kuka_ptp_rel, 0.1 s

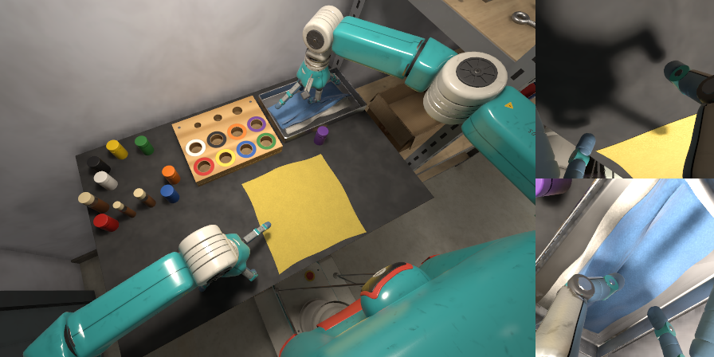R joints 92 21 -85 35 98 -84 30, 628 -157 71, 1 -5 -100, 100 2 1, 37, tips 0 -10 123, 101 0 103, 0 41 123, -96 0 108. L joints 51 63 -55 139 -107 84 100, 311 201 31, 5 -17 -98, 95 30 -1, 89, tips 0 52 123, 101 0 103, 0 -51 124, -98 0 107. Torso joints 399. Base. Camera 224 191 642, 35 -20 -91, -43 -90 4

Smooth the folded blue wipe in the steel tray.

R: PTP_REL {A1 -0.75, A2 -0.23, A3 -0.01, A4 -0.34, A5 -0.36, A6 0.63, A7 -0.25}
R: GRIP(37.6)
L: GRIP(89.2)
